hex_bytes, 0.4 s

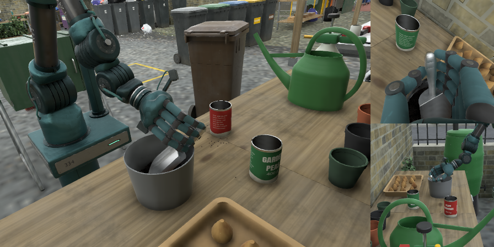R -6 310 505, 77 47 -44, -27 -39 -88, 14, tips 0 -19 144, 35 11 147, 12 14 146, -12 13 147, -35 11 147. Camera 1278, -3 48 88, 100 7 0

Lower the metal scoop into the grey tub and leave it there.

7FF801800800800800FFF800800800800800800800819816800800800800800800
